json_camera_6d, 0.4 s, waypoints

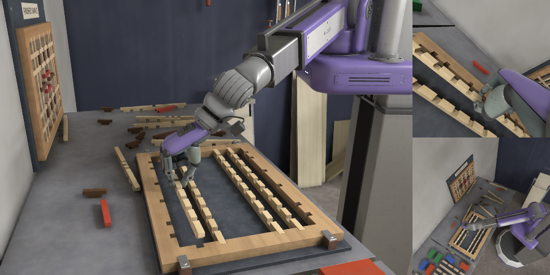R -61 97 766, -7 93 37, -96 3 -26, 0, tips 15 37 121, 16 60 122, 7 33 74, -8 29 68, -17 30 60. Base. Camera 1202, 0 -94 -34
{"arm": {"position": [-0.061, 0.097, 0.766], "rotation": [0.257, 0.377, -0.890, -0.964, 0.034, -0.264], "gripper": 0.000, "thumb": [0.015, 0.037, 0.121], "index": [0.016, 0.060, 0.122], "middle": [0.007, 0.033, 0.074], "ring": [-0.008, 0.029, 0.068], "little": [-0.017, 0.030, 0.060]}, "base": [0.000, 0.000, 0.000]}

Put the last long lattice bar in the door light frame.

{"arm": {"position": [-0.061, 0.110, 0.771], "rotation": [0.258, 0.381, -0.888, -0.964, 0.037, -0.264], "gripper": 0.000, "thumb": [0.016, 0.040, 0.120], "index": [0.017, 0.056, 0.121], "middle": [0.007, 0.033, 0.075], "ring": [-0.008, 0.029, 0.066], "little": [-0.016, 0.031, 0.061]}, "base": [0.000, 0.000, 0.000]}
